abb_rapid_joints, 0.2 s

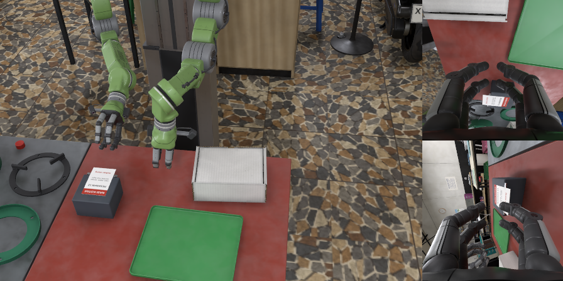R joints -32 -34 22 100 -47 -36 -109, 496 -69 139, 94 8 -32, -32 -2 -95, 24, tips 18 -20 147, 18 20 147, -18 20 147, -18 -20 147. L joints -2 6 45 58 134 141 -40, 552 146 156, 0 -14 -99, 98 17 -3, 13, tips 18 14 147, 18 -14 146, -18 -14 147, -18 14 146. Torso joints 845. Base. Camera 1512 567 1179, -71 -20 -68, -23 97 -4
T_ROB_R: MoveAbsJ [-32.0,-34.0,21.8,99.9,-47.2,-36.5,-108.9], vmax, fine, tool0;
T_ROB_R: g_MoveTo 23.6;
T_ROB_R: Set_thumb [18.5,-19.9,147.1];
T_ROB_R: Set_index [18.4,19.7,146.6];
T_ROB_R: Set_middle [-18.4,19.9,146.5];
T_ROB_R: Set_ring [-18.4,-20.1,146.6];
T_ROB_L: MoveAbsJ [-1.8,6.1,45.2,58.4,134.1,140.7,-39.8], vmax, fine, tool0;
T_ROB_L: g_MoveTo 12.9;
T_ROB_L: Set_thumb [18.3,14.5,146.7];
T_ROB_L: Set_index [18.4,-14.4,146.2];
T_ROB_L: Set_middle [-18.4,-14.0,146.6];
T_ROB_L: Set_ring [-18.4,13.7,146.3];
Set_torso [844.6];
Set_base [0.0,0.0,0.0];

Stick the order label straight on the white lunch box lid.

T_ROB_R: MoveAbsJ [-31.0,-26.6,11.8,94.8,-68.3,-30.4,-90.3], vmax, fine, tool0;
T_ROB_R: g_MoveTo 23.8;
T_ROB_R: Set_index [18.4,19.7,147.0];
T_ROB_R: Set_middle [-18.4,19.3,146.4];
T_ROB_R: Set_ring [-18.4,-20.3,146.7];
T_ROB_L: MoveAbsJ [-1.7,6.2,45.1,58.3,134.1,140.6,-39.8], vmax, fine, tool0;
T_ROB_L: g_MoveTo 13.0;
T_ROB_L: Set_thumb [18.3,14.7,146.7];
T_ROB_L: Set_index [18.4,-14.8,146.4];
T_ROB_L: Set_middle [-18.4,-14.4,146.7];
T_ROB_L: Set_ring [-18.4,14.1,146.4];
Set_base [0.0,0.2,0.0];
